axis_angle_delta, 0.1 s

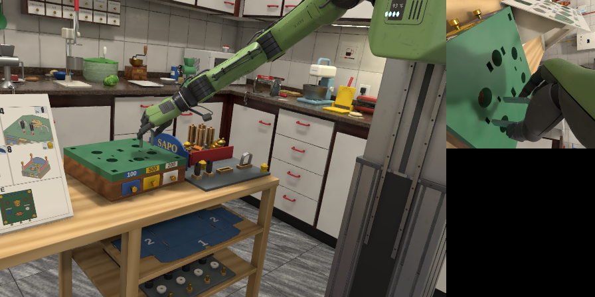R 375 -591 932, 11 -63 -77, 98 19 -2, 28, tips 15 17 124, 16 75 125, 6 45 63, -10 44 55. Base. Camera 876 371 1225, -62 -73 -28, -78 62 12

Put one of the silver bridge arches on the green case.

position: 0.0 0.0 -0.9; rotation: 0.10 -0.99 -0.04 0.1; gripper: 1.3; thumb: 0.1 2.2 -0.5; index: 0.1 -2.2 -0.5; ring: 0.0 0.0 0.0
base: 0.0 0.0 0.0
